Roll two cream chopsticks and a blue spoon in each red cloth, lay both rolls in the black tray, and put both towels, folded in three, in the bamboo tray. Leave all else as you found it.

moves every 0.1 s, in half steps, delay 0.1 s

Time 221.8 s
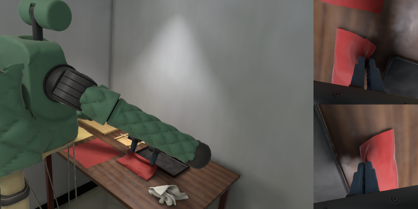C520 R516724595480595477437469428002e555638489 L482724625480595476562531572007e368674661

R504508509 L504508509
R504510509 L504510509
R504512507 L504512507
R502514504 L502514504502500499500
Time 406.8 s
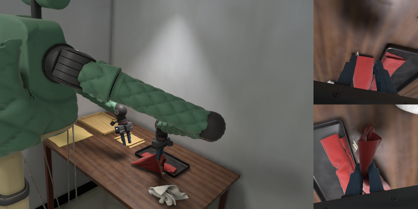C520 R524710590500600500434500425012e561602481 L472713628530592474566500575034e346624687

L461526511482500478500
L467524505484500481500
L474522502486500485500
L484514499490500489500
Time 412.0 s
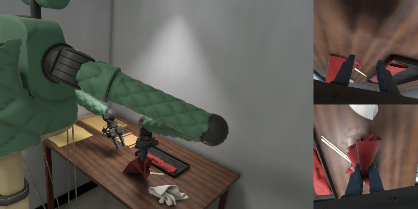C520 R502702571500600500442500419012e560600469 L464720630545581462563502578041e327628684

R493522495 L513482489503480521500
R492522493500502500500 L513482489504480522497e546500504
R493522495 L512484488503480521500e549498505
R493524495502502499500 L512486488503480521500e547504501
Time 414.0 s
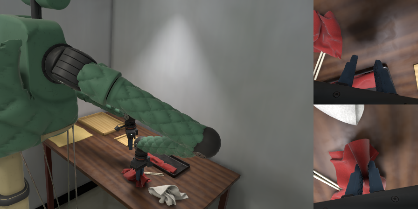C520 R498730563500600500435500424012e556613470 L479712617505600497473504596032e366637676

R494514492 L501500493504484504500
R496508496500502500500 L498500496504488503500
L499498498501494502500
hold
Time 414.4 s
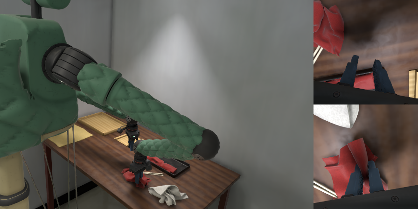C520 R497733562500600500434500425012e555615470 L480713615501600500460500592029e369640673

L497498499500500500500
hold
hold
hold
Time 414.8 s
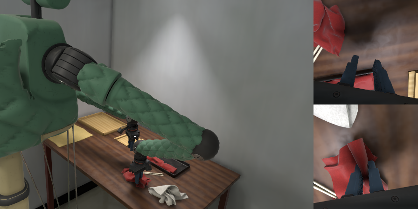C520 R497734562500600500434500425012e555615469 L481713615500600500459500591029e370640673

R497496499499500498506
R497496499499500498515
R497496499
R497496499502500499509
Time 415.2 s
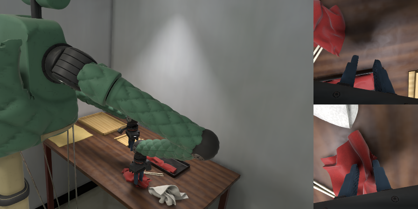C520 R497733562500600500434500425027e555615470 L481713615500600500460500591029e370640673

R497494499
R497494499500500500500
hold
hold
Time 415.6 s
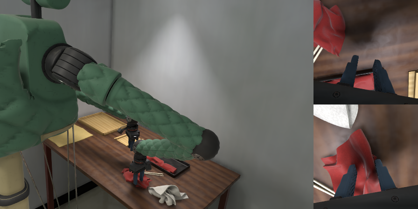C520 R497733562500600500434500425036e555615469 L481713615500600500460500591029e370640673

R498476501500502500500
R500454500500506500503
R499442498500510500500e512472492
R498442496500512500500
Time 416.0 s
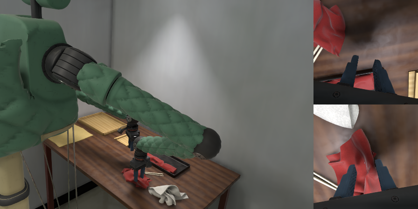C520 R498727562500600500432500427039e555613468 L481713615500600500460500591029e370640673

R501452497500518500500
R504470498500524500496
R506480499500526500500
R511482499500526500500
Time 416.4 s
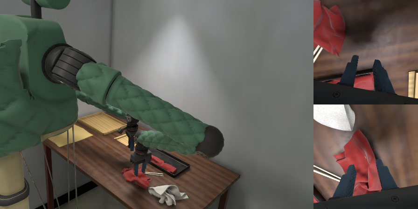C520 R499718561500600500421500438035e557609464 L480713615500600500460500591029e370640673

R513484500499526498500
R516484501499528498497
R517488503500528500500
R519492502500526500500
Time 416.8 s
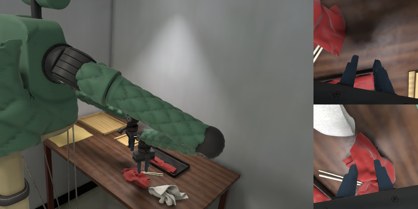C520 R503715562501600500410501456032e556608461 L481713615500600500460500591029e370640673

R521492501500524500500
R521494501500522500500
R516496501500518500500
R510496502500512500497
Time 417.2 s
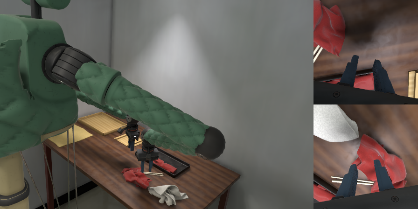C520 R507714562500600500404500472032e556607458 L481713615500600500460500591029e370640673

R504496500500506500497
R500496500500502500497
hold
hold
hold
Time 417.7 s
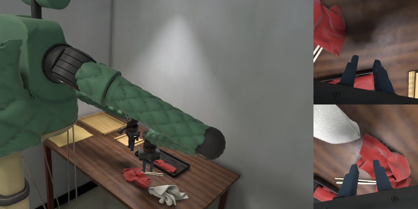C520 R509714562500600500403500476029e556607457 L481713615500600500460500591029e370640673

hold
L507500492500498500500
L516502483500494500500
L523508475500490500500
L526512472500488500500
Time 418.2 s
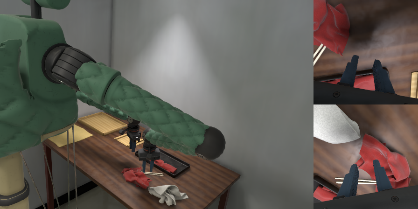C520 R509714562500600500403500476029e556607457 L483714613500600500457500590029e372641672

L527514469500488500500
L522516473502488499500
L521520474502488499500
L520524477500488500500e531516473
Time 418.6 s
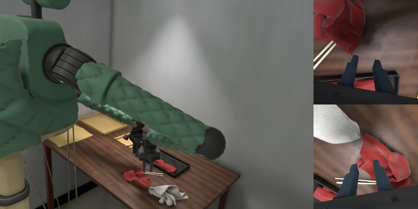C520 R509714562500600500403500476029e556607458 L489718606500600500448499586029e378646666

L517522480499488498500e529514477
Re504498512 L514524482500488500500
L512528483500488500500
L509530487499490498500
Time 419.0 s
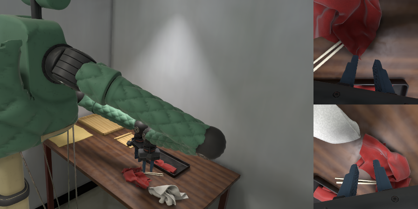C520 R509714562500600500403500476029e556607458 L494724602499600500441499581029e383649661

L505530488499492498500
L505528491502492499500
L504524494502494499500
L501516497500496500500
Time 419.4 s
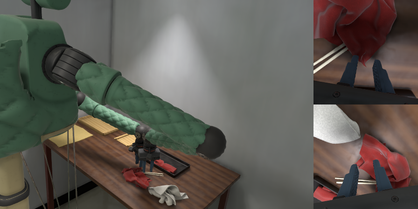C520 R509714562500600500403500476029e556607458 L495731599500600500435499576029e384654656

L497506499
L497500499
hold
hold
hold
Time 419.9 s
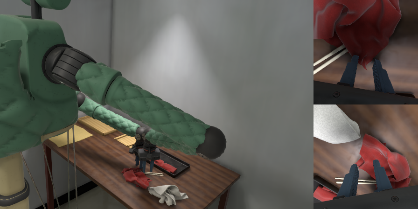C520 R509714562500600500403500476029e556607458 L496733599499600500435500576029e384655654

hold
hold
L496496502
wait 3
L499500498500500500497
L500504500500500500496
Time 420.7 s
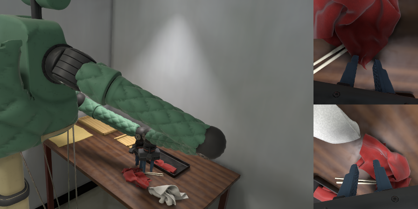C520 R509714562500600500403500476029e556607458 L496733600499600500435500576029e384655655

L501506502
L501508502
L503508501
L502506499
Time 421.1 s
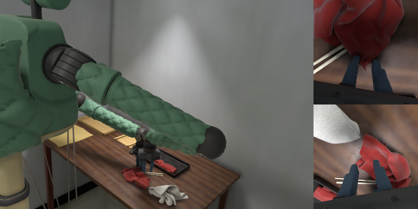C520 R509714562500600500403500476029e556607458 L496735600499600500435499576025e385655654

L500504500
hold
L498500501499500498497
L497498499499500498508
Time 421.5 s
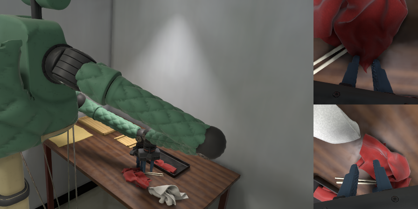C520 R509714562500600500403500476029e556607458 L497736600499600500435500576025e385656653

L497498499
hold
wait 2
L498498501502500499496
L496498502502500499493
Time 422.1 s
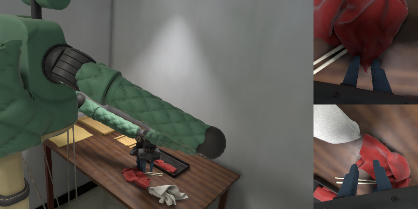C520 R509714562500600500403500476029e556607458 L497736600500600500435500576023e385656653

L494498501500500500500
L495498503500500500494
hold
L496498502500500500497
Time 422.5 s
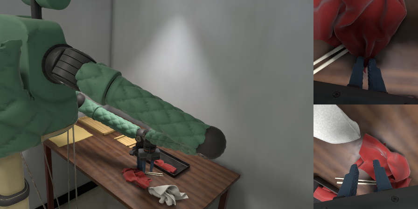C520 R509714562500600500403500476029e556607458 L497736600500600500435500576010e384656653

L494498501
L494498501500500500497
L496498502
L496498502e511494499
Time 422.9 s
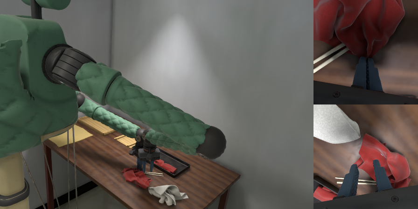C520 R509714562500600500403500476029e556607458 L496736601500600500435500576002e384656654

hold
hold
L498498501500500500504
hold
